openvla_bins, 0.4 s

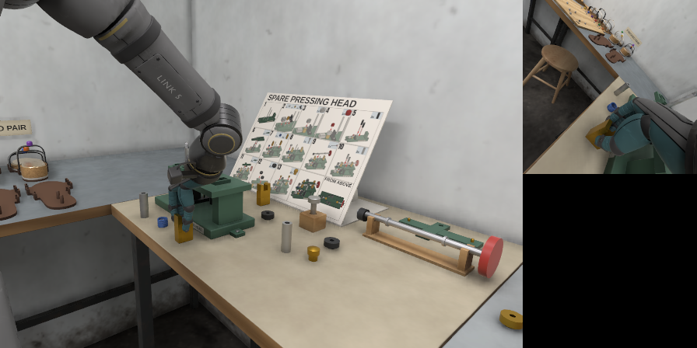R -146 93 661, -3 97 25, -65 -21 73, 11, tips 15 27 105, 18 52 105, 4 51 105. Base. Camera 1117, 3 -97 -25

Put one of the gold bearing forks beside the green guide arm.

128 118 126 128 128 128 0 128 128 128 128 128 128 128 128 128 128 128 128
